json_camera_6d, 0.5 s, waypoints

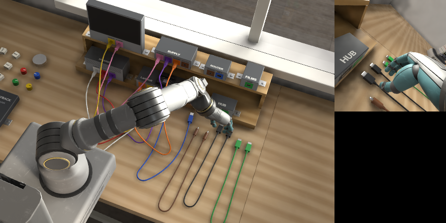R 176 52 1571, 1 48 88, 90 37 -21, 25, tips 13 20 105, 20 58 105, 5 58 105. Base. Camera 2160, 4 -56 -83
{"arm": {"position": [0.176, 0.052, 1.571], "rotation": [0.432, -0.793, 0.430, 0.902, 0.375, -0.215], "gripper": 0.025, "thumb": [0.013, 0.020, 0.105], "index": [0.020, 0.058, 0.105], "middle": [0.005, 0.058, 0.105]}, "base": [0.000, 0.000, 0.000]}

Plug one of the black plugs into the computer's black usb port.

{"arm": {"position": [0.178, 0.060, 1.608], "rotation": [0.432, -0.793, 0.429, 0.902, 0.375, -0.215], "gripper": 0.025, "thumb": [0.012, 0.020, 0.105], "index": [0.020, 0.058, 0.105], "middle": [0.005, 0.058, 0.105]}, "base": [0.000, 0.000, 0.000]}
